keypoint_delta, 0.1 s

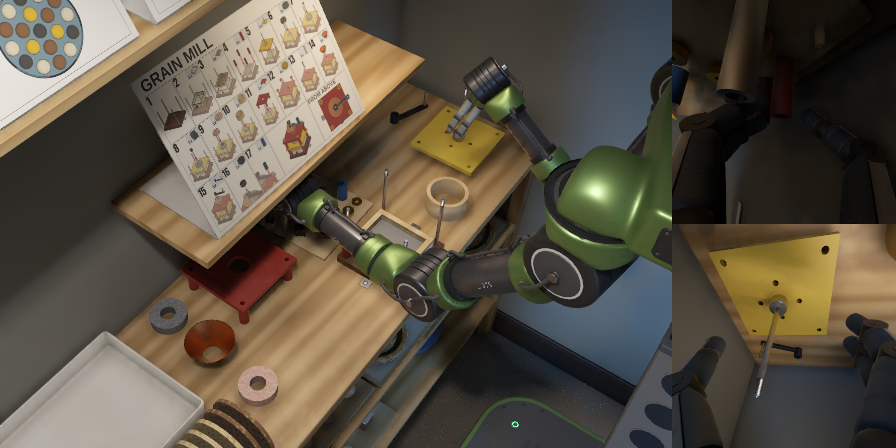R 328 1285 1450, -16 93 32, -63 15 -76, 115, tips 0 -67 145, 12 65 147, -12 65 147. L -112 1355 1279, 8 70 71, -99 0 11, 31, tips 0 24 145, 12 -24 147, -12 -23 147. Base. Camera 1427, 1 76 65, 100 -1 0

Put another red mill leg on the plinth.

R500500500500500500500500500t500500500m500500500 L499510500496500501505500500t500499500i500500500m500499499 B500500500
